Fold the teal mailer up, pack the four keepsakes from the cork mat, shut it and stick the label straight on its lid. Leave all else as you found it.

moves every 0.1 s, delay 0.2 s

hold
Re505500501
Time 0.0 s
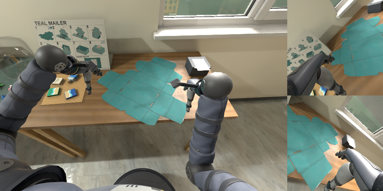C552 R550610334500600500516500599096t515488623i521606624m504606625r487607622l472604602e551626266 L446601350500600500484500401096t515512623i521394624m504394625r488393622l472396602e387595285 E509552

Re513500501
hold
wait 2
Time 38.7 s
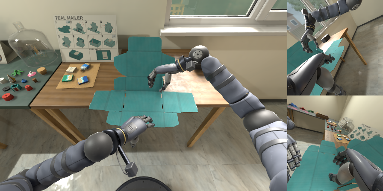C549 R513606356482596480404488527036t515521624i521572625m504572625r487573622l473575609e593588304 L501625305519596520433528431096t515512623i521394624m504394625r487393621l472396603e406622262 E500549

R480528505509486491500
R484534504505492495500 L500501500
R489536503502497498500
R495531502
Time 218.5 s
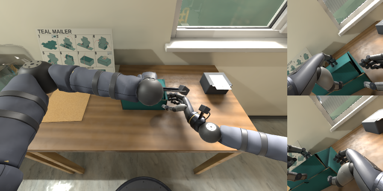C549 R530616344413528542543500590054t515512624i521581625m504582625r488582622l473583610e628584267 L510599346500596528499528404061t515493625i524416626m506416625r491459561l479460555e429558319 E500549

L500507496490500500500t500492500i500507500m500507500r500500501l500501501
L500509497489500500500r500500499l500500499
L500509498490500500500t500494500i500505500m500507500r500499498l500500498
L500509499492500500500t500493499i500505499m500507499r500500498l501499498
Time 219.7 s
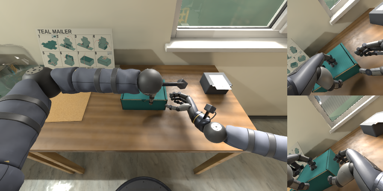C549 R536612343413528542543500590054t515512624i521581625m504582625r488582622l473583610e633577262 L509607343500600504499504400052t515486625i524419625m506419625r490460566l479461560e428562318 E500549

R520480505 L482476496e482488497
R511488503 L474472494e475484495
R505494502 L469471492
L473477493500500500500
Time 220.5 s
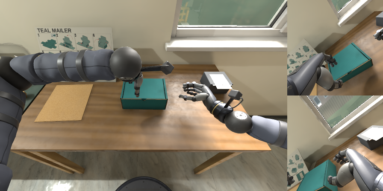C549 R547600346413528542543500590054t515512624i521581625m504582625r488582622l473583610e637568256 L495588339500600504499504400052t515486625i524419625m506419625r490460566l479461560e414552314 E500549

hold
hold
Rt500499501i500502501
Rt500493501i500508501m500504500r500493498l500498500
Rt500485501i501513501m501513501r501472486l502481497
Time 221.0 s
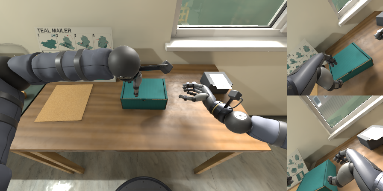C549 R547600346413527542543500590055t515512624i521582626m504582625r488582622l473583610e637568256 L495588340500600504499504400052t515486625i524419625m506419625r490460566l479461560e414552314 E500549

Rt500480499i502519499m501520501r501462466l505462482
Rt500482498m502520500r502468454l505460461
Ri501510498m501512499r501486461l504477455
Rr501497482l500493470
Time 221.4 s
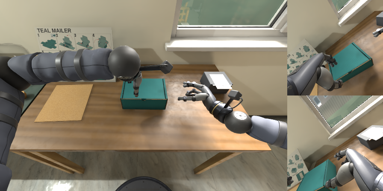C549 R547601346413527542543500590096t515490624i523603625m506603626r489540581l478540581e637568256 L495589340500600504499504400052t515486625i524419625m506419625r490460566l479461560e414552314 E500549

Rl501500490
Rt500503501i500499500r500500496l500501496 Lt500499500i500501500
R509500500504500495500t500514502i500491501m500491500 L496501505501508499500t500495500i500505500m500505500
R523501500509501487500t500516502i500488501m500488500 L491503513503520498500
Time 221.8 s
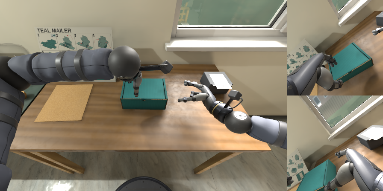C549 R547601346413527542543500590096t515488623i523605625m506606626r490540570l479538562e637568256 L495589340500600504499504400052t515486625i524419625m506419625r490460566l479461560e414552314 E500549

R532502500513501482500t501512500i500487500m500489499 L486504518504527497500t500495500i500505500
R533501501514501481500t500508500i500489500m500489500 L484503519504530496500t500496500i500505500m500504500
R534502501514501481500t500509499i500489500m500488500 L485504520504531496500t499496500i500505500m500504500
R534503501514501481500t500513500i501488500m500488500 L486504520504531496500t499496500i500505500m500504500
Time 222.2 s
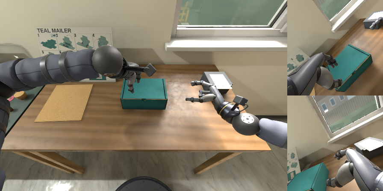C549 R560602346422539548542475587071t515504625i523589625m506592625r490540566l478539559e639563249 L490590346506600507465509407041t516481625i524425625m506424625r490460566l479461560e399556306 E500549

R535503501514501481500t500511500i500489500m500488500 L485504520504530496500t500495500i500505500m500504500
R534503501514501481500t500510500i500488500m500488500 L485504521504530496500t500495500i500505500m500504500
R534503501514501481500t500509500i500489500m500488500 L485504521504530496500t500495499i500505500m500504500
R534503501514501481500t500509500i500495500m500495500 L485504522504530496500t500495499i500505500m500504500
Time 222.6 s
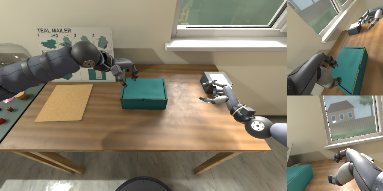C549 R577603347438550560529443577040t515519625i523573626m506575625r490540566l478539559e640558243 L484592356515599508424517437028t515475625i524433625m506430625r490460566l479461560e389560298 E500549

R534503501514501481500t500503500i500496500m500495500 L485504521504529496500t500495500i500505500m500504500
R533504501514501481500i500499500m500499500 L487504519504528496500i500505500m500504500
R534504501515501481500t501506498i500495499m500495499r500501499l501500499 L490503515503523496500t500497500i500505500m500504500
R534504501515501481500t500501500i500499500m500499500r500501500l501500500 L494502510502516498500t500496500i500505500m500504500
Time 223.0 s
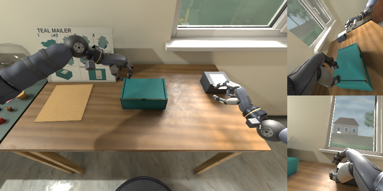C549 R590605348451552570513425564029t515524625i524568626m506569625r490540566l478539559e640555240 L478594364523597506408523470018t515470624i524438625m506435625r490460566l479461560e392566299 E500549

R533504500513501481500t500507499i500497499m500497499r500500499l500500499 L497501505502509499500t500496500i500505500m500504500
R530504500512502483500t500499500i500502500m500500501r500500501l500500501 Lt500496500i500505500m500504500
R522502501510501487500t500499500 Lt500496500i500506500m500504500
R512501501506500493500 Lt500495500i500506500m500504500
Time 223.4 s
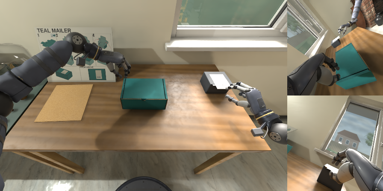C549 R606606348468547582489412546023t515529624i524566625m506567625r490540566l479539559e640555240 L477594366526596504405527486008t515465624i524445626m506440625r490460566l479461560e395568302 E500549

R506501501 Lm500504500
R502501500500501499500m500500499r500500499 Lt500495500m500505500
Lt500495500m500505500
R500499499500500500500 Lm500505500
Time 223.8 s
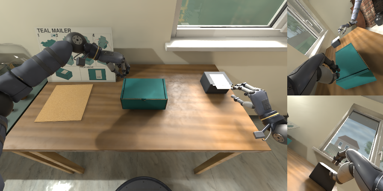C549 R609607349470545584485411543026t515527624i524567625m506567626r490540567l479539560e640556241 L477594366526596504405526485000t515461625i524449626m506445625r490460566l479461560e395568301 E500549

Lt500494498i499503499m500502499
R500500500 Lt501484494i498508497m499506497r500500498l500500498
Lt502479491i497510495m499508495r500500497l501500497
Lt502487495i498507497m500505497r500500497
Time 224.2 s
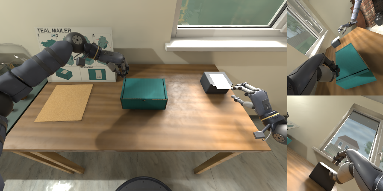C549 R609606348470545584485411543026t515527624i524567625m506567625r490540566l479539560e640556241 L477594366526596504405526485000t515456624i524450626m506449625r490460565l478461559e395568302 E500549

R499504506 Lt501497499i499502499m501500500r500500497l501499497
R497510513 Lt501499499i499502499r500500497
R495511518 Lt500499499i499502499m499500500r500500497l500500498
R494508520 Lm499500500r500499498l500499498
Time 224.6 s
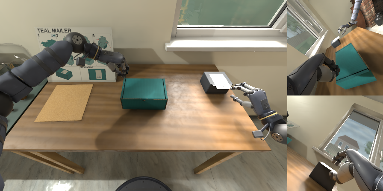C549 R608609352470545584485411543026t515527624i524567625m506567625r490540566l479539560e640559243 L477594366526596504405526485000t515457624i524449625m507448625r490460561l479460555e395568302 E500549

R494504519 Ll500500499
R494501516t500501500i500499500m500499500 Lr500499500
R495500512t500504500i500496500m500496500 Ll500500501
R497500508 Lm500501499
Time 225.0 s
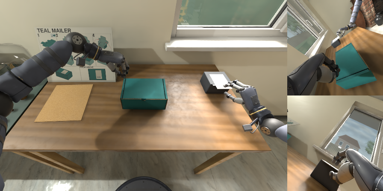C549 R606611359470545584485411543026t515527624i524567625m506567625r490540566l479539560e639565248 L477594366526596504405526485000t515457623i524449625m506448625r490459560l479460554e395568301 E500549

R499500505t500504500i500496500m500496500
Rt500503500i500496500m500496500
Rt500503500i500496500m500496500
Rt500503500i500496500m500496500
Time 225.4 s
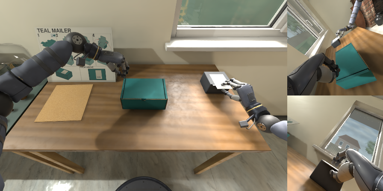C549 R605611362470545584485411543016t515531624i524562625m506562625r490540566l479539560e639566249 L477594366526596504405526485000t515457623i524449625m506448624r490459560l478460555e395568301 E500549

Rt500503500i500496500m500496500
Rt500503500i500496500m500496500 Lt501497499
Rt500503500i500496500m500496500
Rt500504500i500495500m500496500
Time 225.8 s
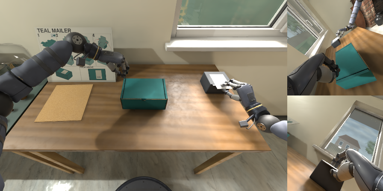C549 R605611362470545584485411543007t515535624i524557625m506557625r490540566l479539560e639566249 L477594366526596504405526485000t515457623i524449625m506448624r490459560l478460555e395568302 E500549

R500498499i500495500m500501500
R500496498t500504500i500501500m500501500
R500493497501500501500t499500500i499498500m500499500
R500489496503500502500t500504499i499496499m500496499r500500499l500500499
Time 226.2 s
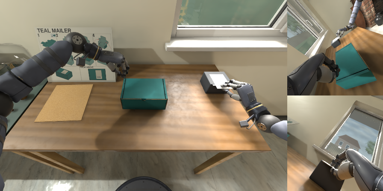C549 R605610361470545584485411543002t515539624i524555626m506556625r490540566l479539560e639566249 L477594366526596504405526485000t515457623i524449625m506448624r490459560l478460555e395568301 E500549

R500486493506501505500t501508497i499494498m500494498r500500497l500500497
R501482491509501508500t502510496i499494497m500495497l501500497
R500480492511501508500i499496498r500500497
R500479494512501508500t501509497i499495498m499495498r500500497l501501498
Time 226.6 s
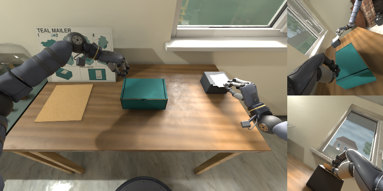C549 R605604359468536588492407535000t515541623i523552625m506553625r490540564l479540557e639564248 L477594366526596504405526485000t515457623i524449625m506448624r490459560l478460555e395568302 E500549

R500479494512501506500l501500498
R500480495512500503500r500500497l500500498
R500485496509500501500m500495498r500500497l500500498
R499492498505500500500
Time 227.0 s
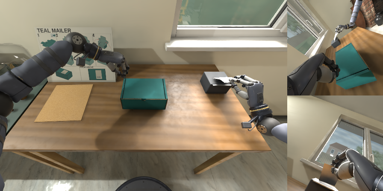C549 R605594357467517593500402518000t515541623i524552625m506553625r490540561l479540555e639565248 L477594366526596504405526485000t515457623i524449625m506448624r490459560l478460555e395568302 E500549

Rr500501497l500501498
R500499500
hold
Rr500501499l500501498
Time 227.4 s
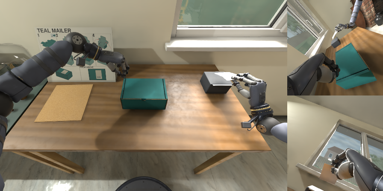C549 R605592356467513593500401514000t515541623i524552625m506552625r490541557l478541552e639565248 L477594366526596504405526485000t515457623i524449625m506448624r490459560l478460555e395568302 E500549

R499500500
R484499499
R463498498r499502499
R450497498e498506509
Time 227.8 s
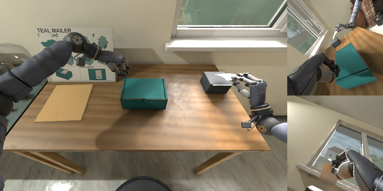C549 R602592356467513593500401514000t515541623i524552625m506552625r490541556l478542551e639565248 L477594366526596504405526485000t515457623i524449625m506448624r490459560l478460555e395568302 E500549

R447496498501500500500 Le499496500
R447496498
R448498497
R448497496
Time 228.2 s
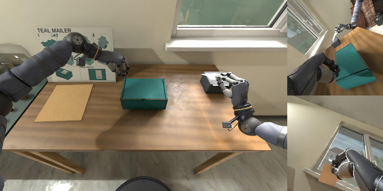C549 R580591355467513594500401513000t515541623i524552625m506552625r490543556l478542551e637570253 L477594366526596504405526485000t515457623i524449625m506448624r490459560l478460555e395567301 E500549

R448496497
R448496498
R448497497
R449497497e480527525
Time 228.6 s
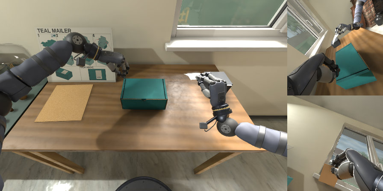C549 R555589354467513594500401513000t515541623i524552625m506552625r490543556l478542551e633580261 L477594366526596504405526485000t515457623i524449625m506448624r490459560l478460555e395568302 E500549

R448497497501500500500e477527527
R448499497e472528527
R448501497
R449503497
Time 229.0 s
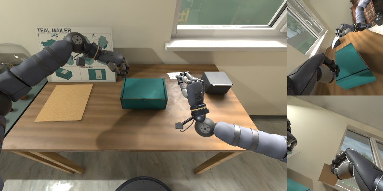C549 R532588353467512594500401512000t515541623i524552625m506552625r490543556l478542551e622592272 L477594366526596504405526485000t515457623i524449625m506448624r490459560l478460555e395567301 E500549

R451505497
R458508497499500500500e467522517
R467511497497500500500e474516512
R479513497495499500500e483511505
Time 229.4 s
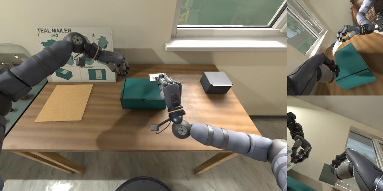C549 R512591352467513594500401514000t515541623i524552625m506552625r490543556l478542551e607604281 L477594366526596504405526485000t515457623i524449625m506448624r490459560l478460555e395567301 E500549

R490515496492499500500e493507499
R496514496489500500500e499503497
R499511495488500500500
R500508496487500500500
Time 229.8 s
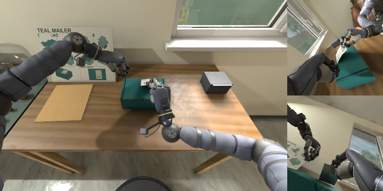C549 R508597350467523592500403524000t515541623i524552625m506552625r490543556l478542551e602608281 L477594366526596504405526485000t515457623i524449625m506448624r490459560l478460555e395567301 E500549

R500507497487500500500
R500506497488500500500
R501506497488500500500
R500504498491500500500i499496499m500494497
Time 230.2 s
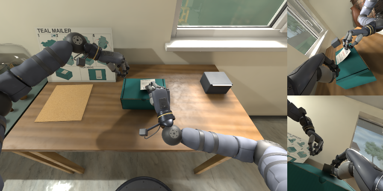C549 R508601349467540586500409542000t515541623i524552625m506552625r490543556l478542551e603608280 L477594366526596504405526485000t515457623i524449625m506448624r490459560l478460555e395568301 E500549

R500501499495500500500
hold
hold
L521504503
